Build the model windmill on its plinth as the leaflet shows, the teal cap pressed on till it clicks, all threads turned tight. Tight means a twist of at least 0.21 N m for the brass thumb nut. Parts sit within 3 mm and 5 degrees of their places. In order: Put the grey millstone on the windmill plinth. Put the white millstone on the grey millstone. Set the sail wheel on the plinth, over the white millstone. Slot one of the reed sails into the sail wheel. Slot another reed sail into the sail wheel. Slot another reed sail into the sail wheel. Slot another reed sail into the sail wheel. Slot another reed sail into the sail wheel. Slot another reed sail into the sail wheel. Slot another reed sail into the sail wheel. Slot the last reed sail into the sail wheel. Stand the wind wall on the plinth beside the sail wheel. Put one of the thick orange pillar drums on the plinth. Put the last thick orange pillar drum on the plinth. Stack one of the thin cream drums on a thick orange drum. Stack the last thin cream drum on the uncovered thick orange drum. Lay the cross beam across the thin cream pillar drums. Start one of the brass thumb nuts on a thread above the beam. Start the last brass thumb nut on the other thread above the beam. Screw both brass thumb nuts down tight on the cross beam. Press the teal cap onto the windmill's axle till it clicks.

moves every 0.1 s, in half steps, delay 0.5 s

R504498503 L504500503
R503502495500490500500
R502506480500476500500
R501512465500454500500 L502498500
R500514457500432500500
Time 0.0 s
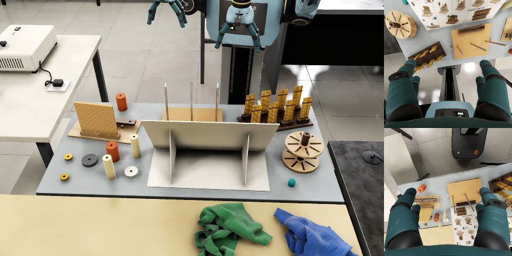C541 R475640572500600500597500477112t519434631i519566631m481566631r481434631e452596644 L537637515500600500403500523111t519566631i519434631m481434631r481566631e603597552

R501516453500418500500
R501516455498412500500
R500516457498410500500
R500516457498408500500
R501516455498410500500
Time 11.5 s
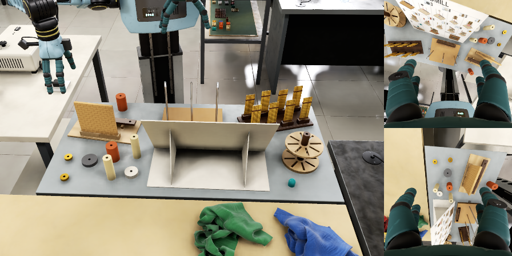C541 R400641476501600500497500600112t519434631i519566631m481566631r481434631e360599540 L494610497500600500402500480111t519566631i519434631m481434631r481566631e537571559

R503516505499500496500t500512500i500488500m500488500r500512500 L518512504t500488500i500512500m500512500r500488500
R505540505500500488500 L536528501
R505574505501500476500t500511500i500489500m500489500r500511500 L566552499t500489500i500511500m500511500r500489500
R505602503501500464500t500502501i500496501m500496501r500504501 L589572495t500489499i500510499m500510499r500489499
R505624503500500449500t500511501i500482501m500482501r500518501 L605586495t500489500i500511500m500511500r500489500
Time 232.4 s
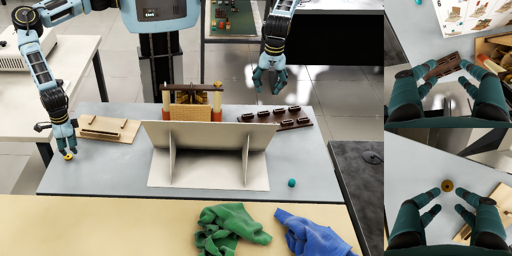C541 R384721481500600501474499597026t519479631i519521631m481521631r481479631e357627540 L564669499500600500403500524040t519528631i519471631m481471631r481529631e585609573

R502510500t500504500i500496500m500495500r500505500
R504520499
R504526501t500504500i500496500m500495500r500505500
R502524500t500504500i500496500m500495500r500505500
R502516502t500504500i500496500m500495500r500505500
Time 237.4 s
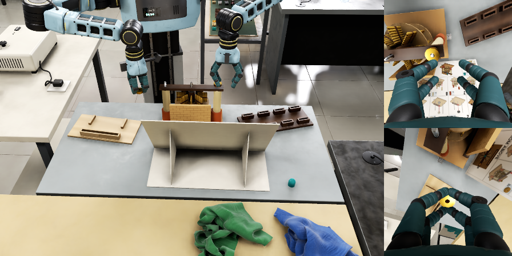C541 R455676513499600499551500414000t520496629i519506629m481501628r481496629e380610522 L527674515500600490600499498037t519527631i519474631m481473631r481527631e583603571

R515504509 L498518502
R501514504 L498512502
R498516502500500498500
R498514502
R498510502
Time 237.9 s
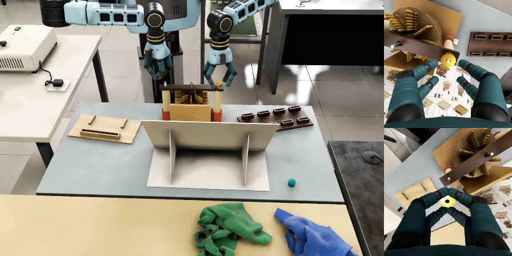C541 R470668520499600500582501443000t520496629i519506629m481501628r481495629e393606518 L523676518502599490597500523037t519527631i519474631m481473631r481527631e581602569

R500508502
R500506502
R500506502
hold
hold
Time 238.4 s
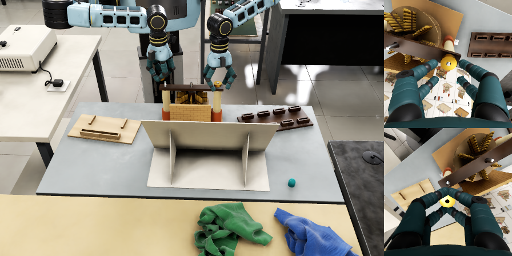C541 R471671520500600500584501445000t520496629i519506629m481501628r481495629e395607517 L523678518502599490597500523037t519527631i519474631m481473631r481527631e581603568

hold
hold
hold
hold
R496500501
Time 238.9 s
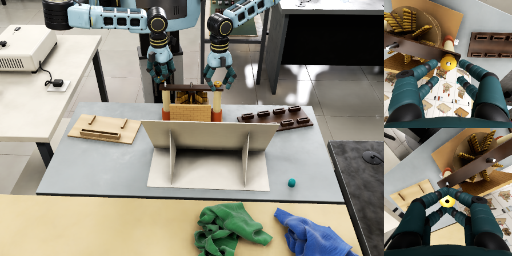C541 R471672520500600500584500445000t520496629i519506629m481501628r481495630e395608517 L523678518502599490597500523037t519527631i519474631m481473631r481527631e581603568

hold
hold
hold
hold
hold
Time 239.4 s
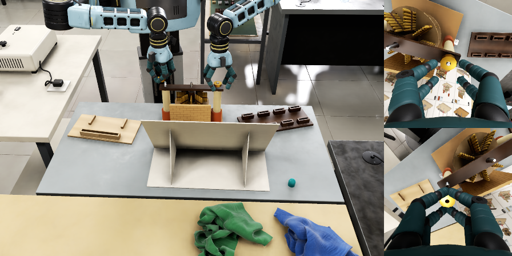C541 R471672520500600500584500445000t520496629i519506629m481501628r481495630e395608517 L523678518502599490597500523037t519527631i519474631m481473631r481527631e581603568

hold
hold
hold
hold
R506502511
R512504521500500502500
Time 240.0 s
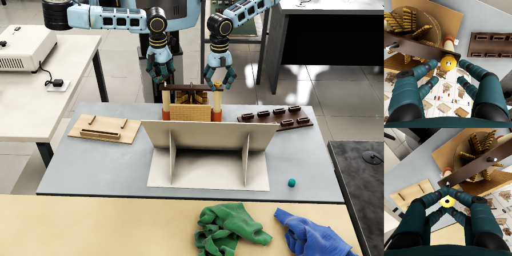C541 R471672520500600500584500445000t520496629i519506629m481501628r481495630e395608517 L523678518502599490597500523037t519527631i519474631m481473631r481527631e581603568

R515506525
R514506523502500502500
R509506516
R504506509
R501506504
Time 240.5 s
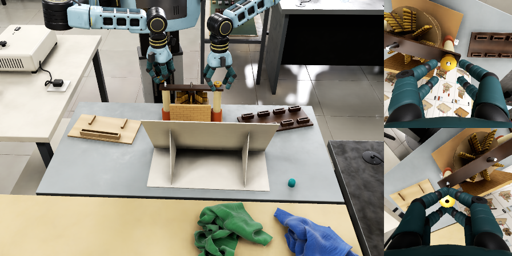C541 R471672520500600500584500445000t520496629i519506629m481501628r481495630e395608517 L523678518502599490597500523037t519527631i519474631m481473631r481527631e581603568

R498506502
R498506502
R498506502
R500512502
R500518502
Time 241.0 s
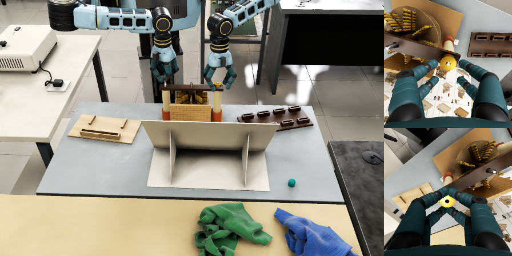C541 R474674524498600501584502445000t520496629i519506629m481501628r481495630e399609516 L523678518502599490597500523037t519527631i519474631m481473631r481527631e581603568

R498522502
R498520502500502500500
R498514502498512500500
R498506502498526500500
R497502504500550500500
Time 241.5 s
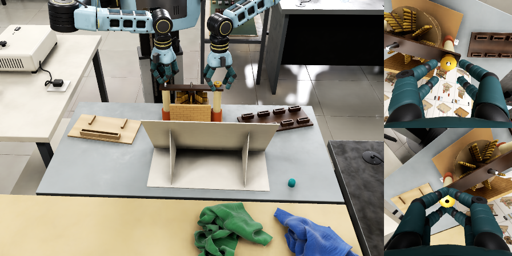C541 R474676524498600501584502445000t520496629i519506629m481500628r481495630e399610516 L523678518502599490597500523037t519527631i519474631m481473631r481527631e581603568

R498500502500574500500e496492501
R495500503500600500500
R495500503500620500500
R495500503500632500500
R495500503500636500500
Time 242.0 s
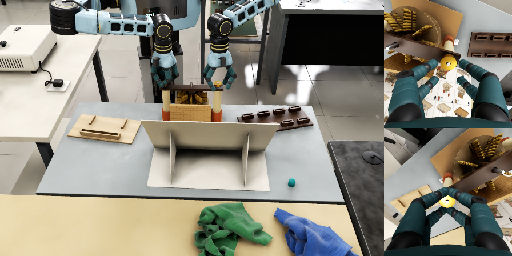C541 R474679524498600501580502440000t520496629i519506629m481500628r481495630e399611516 L523678518502599490597500523037t519527631i519474631m481473631r481527631e581603568

R495500505500636500500
R497500505500638500500e496490501
R497500505500638500500
R497500505500638500500
R497500505500636500500
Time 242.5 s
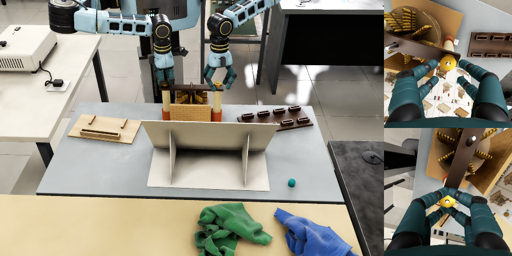C541 R473679524500600502509502400000t520496629i519506629m481501628r481495630e398610516 L523678517502599490597500523037t519527631i519474631m481473631r481527631e581604568

R499500506500636500500
R499500506500638500500
R499500506500638500500e504490501
R501500506500638500500
R501500506500636500500
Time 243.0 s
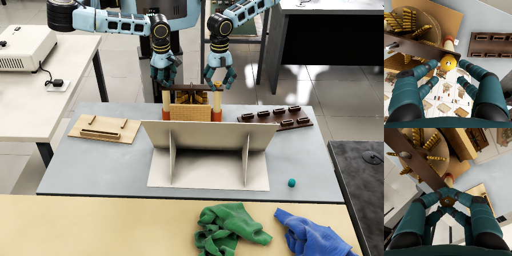C541 R473679524501600501426502433000t520496629i519506629m481501628r481495630e398609517 L523678517502599490597500523037t519527631i519474631m481473631r481527631e581603568

R501500504500636500500
R501500504502638500500e510492500
R501500504502638500500
R502500502500638500500
R502500502500636500500
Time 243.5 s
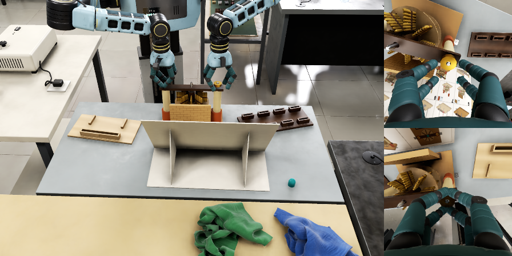C541 R473679525502600499404502529000t520496629i519506629m481501628r481495630e398607517 L523678517502599490597500523037t519527631i519474631m481473631r481527631e581603568

R502500502500636500500
R502500500500638500500e510490500
R500500500500638500500
R500500500500638500500
R500500500500630500500
